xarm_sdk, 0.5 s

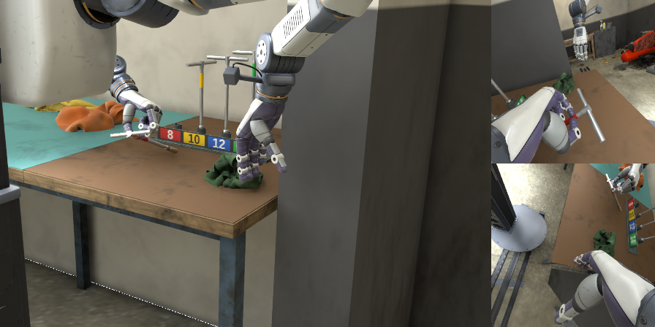R 286 -327 102, -13 -37 -92, 35 85 -39, 96, tips 15 -12 123, 21 106 124, 4 106 125, -13 107 122, -28 104 102. L 422 76 66, -40 -26 -88, -14 96 -23, 0, tips 18 -36 105, 19 -54 108, 6 -44 63, -10 -42 57, -22 -41 51. Camera -650 -815 439, 83 47 -29, 50 -87 3
right.set_servo_cartesian([286.5, -327.4, 102.0, -157.2, 1.1, 157.9])
right.set_gripper_position(850)
right.move_thumb(14.9, -12.1, 123.0)
right.move_index(21.1, 105.7, 124.2)
right.move_middle(4.0, 106.3, 125.3)
right.move_ring(-12.5, 106.7, 121.6)
right.move_little(-28.1, 104.4, 102.2)
left.set_servo_cartesian([422.1, 76.2, 66.5, -165.5, -24.8, -178.1])
left.set_gripper_position(0)
left.move_thumb(17.6, -36.3, 105.3)
left.move_index(18.9, -53.8, 107.8)
left.move_middle(6.2, -44.5, 62.9)
left.move_ring(-10.3, -41.9, 56.6)
left.move_little(-21.7, -41.3, 51.2)

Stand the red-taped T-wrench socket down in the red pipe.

right.set_servo_cartesian([286.3, -327.5, 101.9, -157.2, 1.1, 157.9])
right.move_thumb(14.9, -12.0, 123.1)
right.move_ring(-12.6, 106.7, 121.6)
left.set_servo_cartesian([432.1, 74.6, 106.9, -150.7, -40.7, -178.0])
left.set_gripper_position(3)
left.move_thumb(20.3, -52.2, 95.3)
left.move_index(22.9, -37.1, 95.3)
left.move_middle(6.2, -45.4, 63.0)
left.move_ring(-10.1, -42.7, 55.7)
left.move_little(-21.6, -42.2, 51.3)
